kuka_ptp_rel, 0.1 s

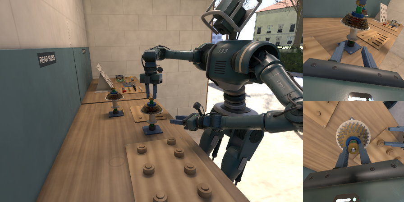R joints 96 17 -93 87 96 -89 -162, 473 -20 194, 0 2 -100, -79 62 1, 29. L joints 31 65 -81 126 -79 -20 -55, 379 93 95, 63 -76 -16, -77 -64 0, 48. Torso joints 466. Base. Camera 682 865 453, -22 -93 -30, -97 24 -2

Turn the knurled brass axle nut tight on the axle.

R: PTP_REL {A1 0.00, A2 0.13, A3 0.01, A4 0.25, A5 -0.18, A6 0.15, A7 10.54}
R: GRIP(16.3)
L: PTP_REL {A1 0.02, A2 -0.02, A3 -0.01, A4 0.00, A5 0.07, A6 0.01, A7 -0.06}
